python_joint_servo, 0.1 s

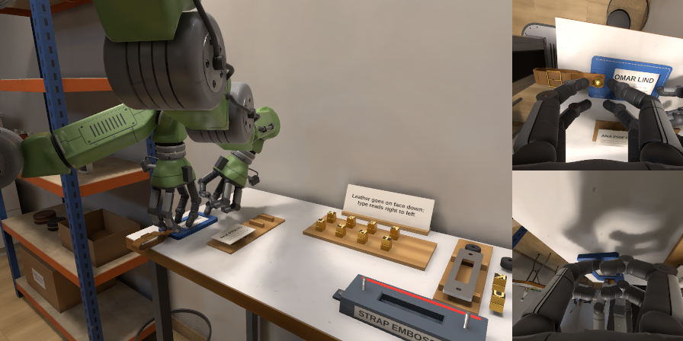R joints -25 23 31 32 159 135 -99, 431 93 22, -50 29 -81, -28 -95 -16, 0, tips 0 0 147, 18 11 109, -18 11 108, -18 -11 109. L joints -26 -36 47 98 125 141 -22, 323 79 32, 0 0 -100, 99 12 0, 25, tips 19 20 146, 18 -21 147, -18 -17 145, -18 17 146. Torso joints 723. Base. Camera -103 -476 336, 76 59 -27, 61 -79 -1
right.servo_j([-0.429, 0.408, 0.539, 0.551, 2.777, 2.352, -1.721])
right.gripper.move(0.000)
right.move_thumb(0.000, 0.000, 0.147)
right.move_index(0.018, 0.011, 0.109)
right.move_middle(-0.018, 0.011, 0.108)
right.move_ring(-0.018, -0.011, 0.109)
left.servo_j([-0.455, -0.625, 0.822, 1.717, 2.186, 2.460, -0.381])
left.gripper.move(0.025)
left.move_thumb(0.019, 0.020, 0.146)
left.move_index(0.018, -0.021, 0.147)
left.move_middle(-0.018, -0.017, 0.145)
left.move_ring(-0.018, 0.017, 0.146)
torso.move(0.723)
base.move(0.000, 0.000, 0.000)

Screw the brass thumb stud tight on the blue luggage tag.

right.servo_j([-0.430, 0.409, 0.520, 0.550, 2.783, 2.325, -1.711])
right.move_thumb(0.007, -0.004, 0.151)
left.servo_j([-0.434, -0.554, 0.743, 1.749, 2.142, 2.516, 0.034])
left.gripper.move(0.026)
left.move_index(0.018, -0.021, 0.146)
left.move_middle(-0.018, -0.020, 0.146)
left.move_ring(-0.018, 0.020, 0.146)
